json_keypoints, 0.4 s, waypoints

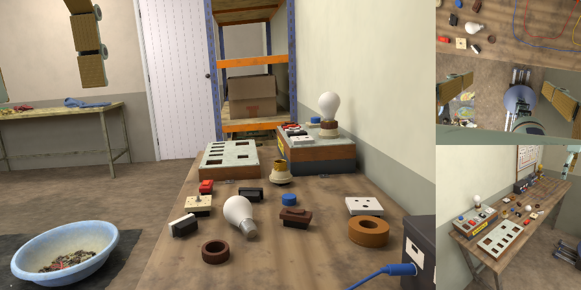R 561 249 281, 0 0 -100, 0 -100 0, 176. Base. Camera 757 -69 294, -9 97 -25, 99 7 -9
{"arm": {"points": [561.3, 249.0, 401.0, 561.3, 347.0, 280.9, 561.3, 151.0, 281.0]}, "base": [0.0, 0.0, 0.000]}

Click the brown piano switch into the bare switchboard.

{"base": [11.0, 0.0, 0.000]}
